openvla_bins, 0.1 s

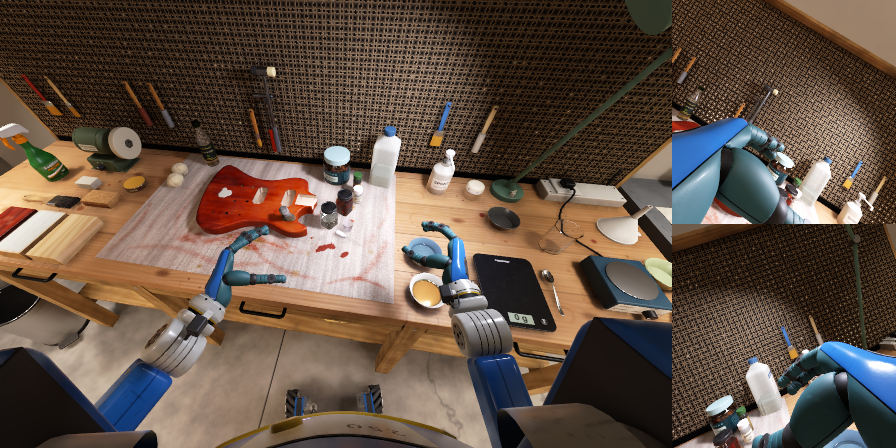R 188 33 571, -61 -35 71, 68 -69 25, 60, tips 15 9 124, 21 84 126, 4 85 125. L -136 63 521, 88 -25 40, 41 82 -40, 96, tips 15 12 123, 21 -106 124, 4 -106 125. Base. Head -3 50. Camera 1574, 0 -64 -77

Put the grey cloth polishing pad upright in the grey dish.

113 123 137 124 125 122 129 129 139 127 128 120 127 128 122 127 128 128 128 128 128 128 255 128 128 128 128 128 128 128 128 128 128 128 128 128 128
